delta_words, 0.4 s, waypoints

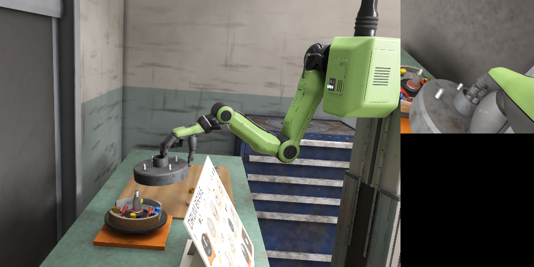R -61 369 1215, -29 95 -8, -93 -30 -22, 72, tips 16 -4 125, 21 82 126, 8 82 126, -10 44 56. Base. Camera 1380, 1 22 97, 100 -6 0

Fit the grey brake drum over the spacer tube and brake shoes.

R left 1 up 15 near 9 tipnear 1 ccw 1 tipleft 1 close 14t501544498i500483498m498483495r500500500 B500500500
